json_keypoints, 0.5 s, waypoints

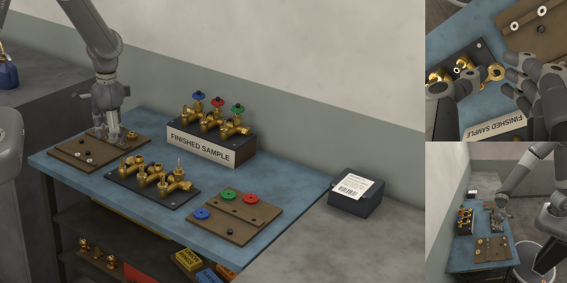R 397 239 122, 0 0 -100, -11 99 0, 25, tips 0 -25 175, 30 18 177, 0 23 179, -30 20 177. Base. Camera 324 -1283 917, 22 85 -48, 97 -24 2
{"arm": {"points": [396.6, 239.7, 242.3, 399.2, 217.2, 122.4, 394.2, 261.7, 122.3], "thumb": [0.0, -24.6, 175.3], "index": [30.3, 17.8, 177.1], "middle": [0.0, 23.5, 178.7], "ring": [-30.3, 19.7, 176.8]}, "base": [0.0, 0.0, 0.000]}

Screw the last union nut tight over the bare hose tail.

{"arm": {"points": [411.8, 191.8, 242.9, 425.2, 184.2, 123.0, 399.3, 198.7, 122.8], "thumb": [0.0, -20.8, 174.2], "index": [30.3, 17.1, 177.0], "middle": [0.0, 16.6, 176.6], "ring": [-30.3, 19.4, 176.7]}, "base": [-0.1, 0.0, 0.000]}
